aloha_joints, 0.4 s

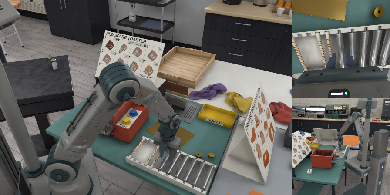R joints 19 29 28 121 -23 35 -15, 481 37 55, 0 0 -100, 65 -76 0, 32. Torso joints 440. Base. Camera 136 -634 913, 28 77 -58, 94 -35 0
[0.324, 0.511, 0.491, 2.111, -0.408, 0.614, -0.253, 0.29, 0.440, 0.000, 0.000, 0.000]

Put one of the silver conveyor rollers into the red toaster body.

[0.293, 0.554, 0.454, 2.118, -0.442, 0.563, -0.224, 0.29, 0.440, 0.000, 0.000, 0.000]
